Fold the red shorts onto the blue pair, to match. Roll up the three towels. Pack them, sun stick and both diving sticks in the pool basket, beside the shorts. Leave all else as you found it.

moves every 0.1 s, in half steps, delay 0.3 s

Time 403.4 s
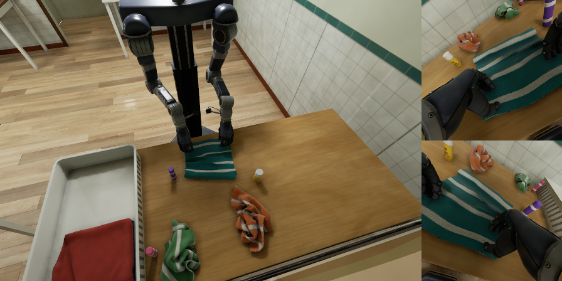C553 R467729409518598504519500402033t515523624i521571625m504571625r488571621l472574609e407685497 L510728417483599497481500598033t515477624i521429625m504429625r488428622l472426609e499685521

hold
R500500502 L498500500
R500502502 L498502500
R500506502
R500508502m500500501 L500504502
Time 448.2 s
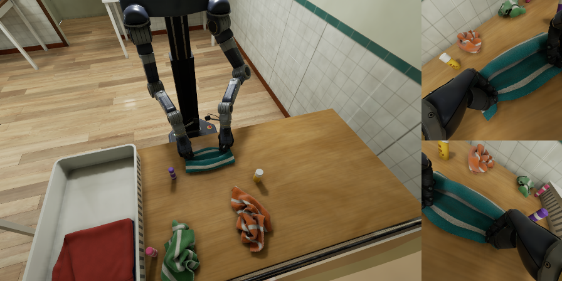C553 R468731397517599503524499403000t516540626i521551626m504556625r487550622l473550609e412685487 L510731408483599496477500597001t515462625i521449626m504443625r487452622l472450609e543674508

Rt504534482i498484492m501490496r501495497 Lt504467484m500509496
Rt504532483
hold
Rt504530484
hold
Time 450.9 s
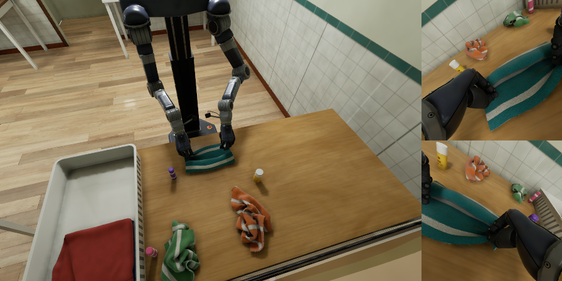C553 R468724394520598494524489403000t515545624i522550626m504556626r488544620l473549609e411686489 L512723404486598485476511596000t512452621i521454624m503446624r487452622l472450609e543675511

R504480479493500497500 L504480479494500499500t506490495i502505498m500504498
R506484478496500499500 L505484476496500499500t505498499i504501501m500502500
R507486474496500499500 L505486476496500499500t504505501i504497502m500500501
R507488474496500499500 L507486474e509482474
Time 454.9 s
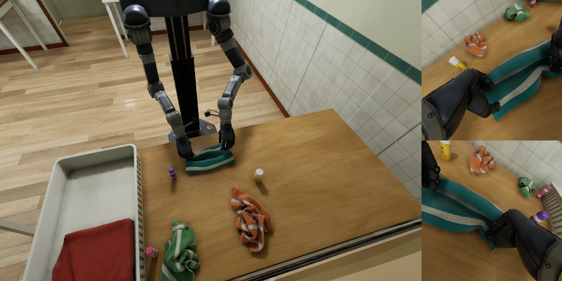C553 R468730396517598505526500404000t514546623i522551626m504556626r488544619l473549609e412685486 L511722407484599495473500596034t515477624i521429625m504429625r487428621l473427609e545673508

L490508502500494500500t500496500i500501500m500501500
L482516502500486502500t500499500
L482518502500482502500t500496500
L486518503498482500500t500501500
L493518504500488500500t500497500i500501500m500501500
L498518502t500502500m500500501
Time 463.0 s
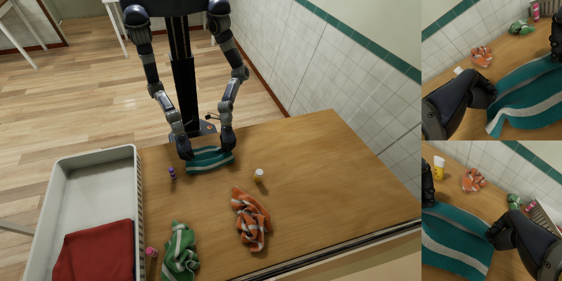C553 R470720387522597487526481405000t512543622i522548625m504554625r488550622l473553609e412685485 L513722399488597478474519595000t515454622i522447626m504451625r487452622l472450609e541675509

R500500518509500502500t501485500m500511499r501509500 L496496517509490502500t500518501i499486500m500486500r501487499l501488499
R499500516509500502500i499506497m500505499r500507500l501508499 L497498515509490502500t500508500i499493499r501495498l501493499
R499502516509500502500t501498500i499504498r500505500l500507500 L497498513509490502500t500503500l501496499
R499502515509500502500l500505500 L496498511507490503500m501499500r500499500
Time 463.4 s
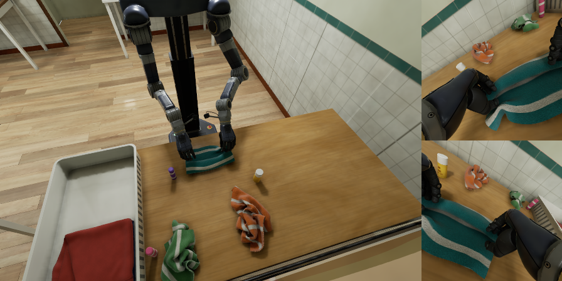C553 R470720391520598492526487404031t513522624i523569627m504568625r487568622l472568610e412685486 L513720402488598482466513593027t515474624i522433626m503432626r487431622l471431610e540676509

R497504515509500502500t501500501i499502500 L496500511507492503500
R497506515507500503500t501501501i499500500 L496502511507494503500
R499510515505500503500 L498504511505494503500
R499512515504500501500 L498508509505494503500
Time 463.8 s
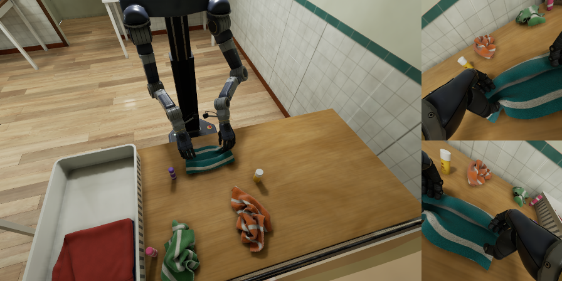C553 R470721394519598499526494404037t514520624i522573626m504572625r487572622l472575609e412685486 L512720405487598487459506591033t515477624i521430625m504429626r487428622l472427609e539676508

R499514513504500501500 L498512509504492501500
R498516511504500501500 L497514507504492501500
R500514508504500501500 L497512507504496501500
L499506504502498502500
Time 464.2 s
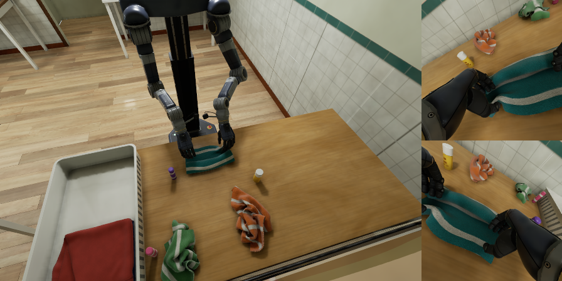C553 R470724397517598502526498404036t515521624i521572626m504572625r487572622l472575609e412685487 L512722406485598490454502589033t515477624i521430625m504429626r487428622l472427609e538676508

hold
R498498502
hold
hold
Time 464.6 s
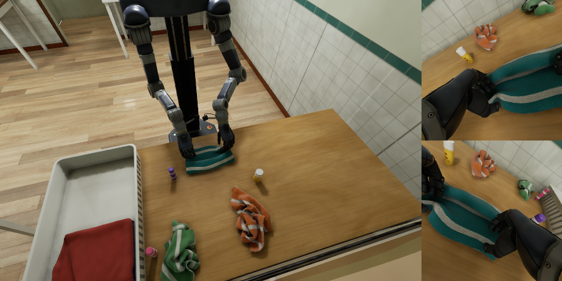C553 R470726398517598504526500404036t515521624i521572626m504572625r487572622l472575609e412685487 L511724407485598492452500588033t515477624i521430625m504429626r487428622l472427609e537677508

hold
R500504502 L500504502
R500508502 L500510502
R498510502 L500512502
R498510502 L498512500500498500500
R498510502 L498512500
R500510502 L498512502
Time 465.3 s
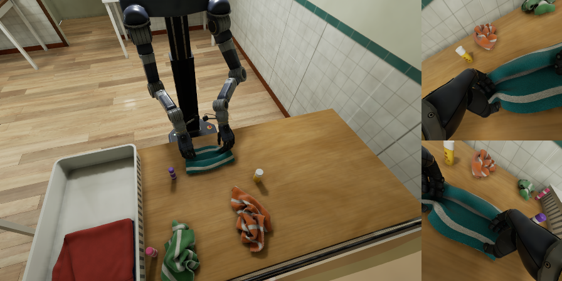C553 R470727398517598504526500404036t515521624i521572626m504572625r487572622l472575609e412685487 L511726407485598492452500588033t515477624i521430625m504429626r487428622l472427609e537677508

R500510502 L500512502
R500508502 L500512502500498498500
R498504502
hold
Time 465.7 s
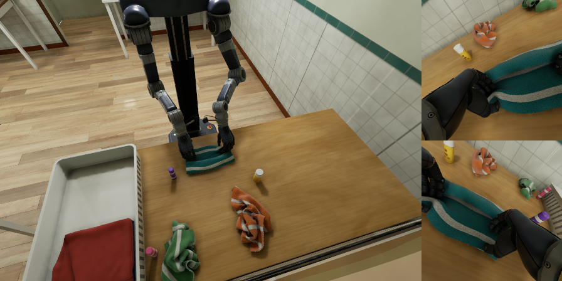C553 R470730398517598504526500404036t515521624i521572626m504572625r487572622l472575609e412685487 L511729407485598492452500588033t515477624i521430625m504429626r487428622l472427609e536677508

R498500502
hold
Lm499500499
R500502502 L498502500
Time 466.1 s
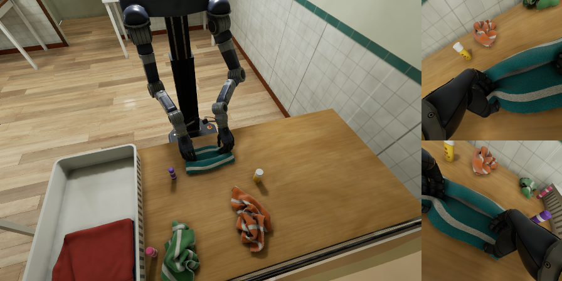C553 R470730398517598504526500404036t515521624i521572626m504572625r487573622l472575609e412685487 L511730407486599492451500587033t515477624i521430625m504429625r487428622l472427609e536677508

R500504502m501501500
L498502502
R500504502 L500504502m500499501
R500506502
Rm500501501
L498504502500500502500
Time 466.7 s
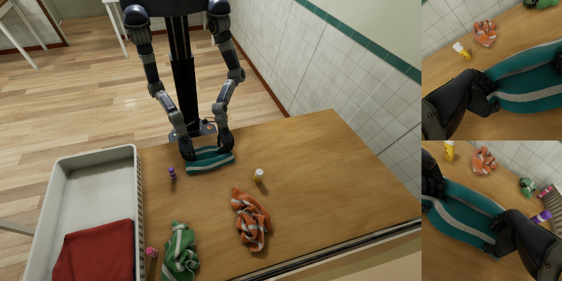C553 R470731398517598504526499404036t515521624i521572626m504572625r487573621l472575609e412685487 L511731407486599491451500587033t515477624i521430625m504429624r487428622l472427609e536678508

Rt500501500
Lm500499501
Rm499502501
Rt500505500i500495500m499497501r500496500l500496500 Lt500496500i500503500m500503500r500504500l500505500
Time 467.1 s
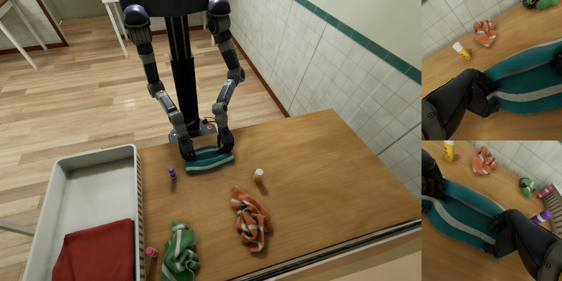C553 R470731398517599504526499403035t515521624i521572626m504571625r487572621l472575609e412685487 L511731407485599491451501587033t515477624i521430625m504429625r487429622l472427609e536678508

Rm500496500 Li500504500m500505500r500505500
Rt500505500i500494500m500495500r500495500l500495500 Lt500496500i500504500r500505500l500505500
Rt500505500i500494500m500495500r500495500l500495500 L498504502t500496500i500504500m500505500r500505500l500505500
R499508504t500505500i500494500m500495500l500495500 Li500504500m500505500r500505500l500505500
Rt500505500i500494500m500495500r500495500l500494500 L497506503t500496500i500504500m500505500r500506500l500505500
Rt500505500i500494500m500496501r500495500l500494500 Lt500496500i500504500m500505500r500506500l500505500
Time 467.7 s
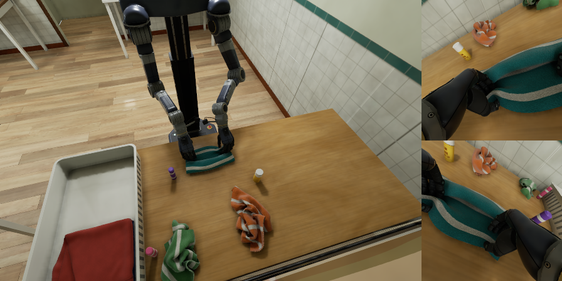C553 R470731398517599504526499404026t515526625i521566626m504568625r487568621l472570609e412685487 L511731407485599491451501587025t515473624i521434625m504433625r487433622l472432609e536678508

Rt500505500i500494500m500496501l501494500 Lt500496500i500504500m500505500r500506500l500505500
Rt500505500i500494500m500496501r500495500l501494500 Lt500496500i500505500m500505500r500506500l501505500
R497508505t500506500i500493500m500495500r500495500l500494500 Lt500496500i500505500m500505500r500506499l501505500
Rt499506499i500493499m500495500r500495500l500494500 Lt500496500i500505500m500504500r500506499l500505500
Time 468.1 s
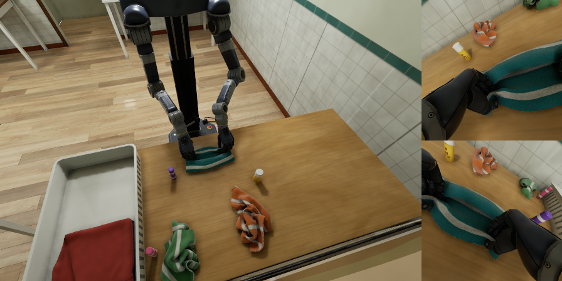C553 R470731398517598503526499404014t515531625i521559626m504562625r487562621l472562609e412685487 L511731406485599491451501587015t515469624i521439625m504439625r487439622l472439609e536677508

Rt499506499i500492498m500495500r500495500l500494500 Lt500495500i499505500m500504500r500506500l500504500
Rt499507499m500495500r500495500l500494500 Lt500494500i499506500m500504501r500505500l500505500
Rt499503499i499497499m500495500r500495500l500495500 Lt500493499i500507499m500504500r500506500l500505500
Rt500509497i499494498m500498499r500493500 Lt500492499i500509498m500505500r500506499
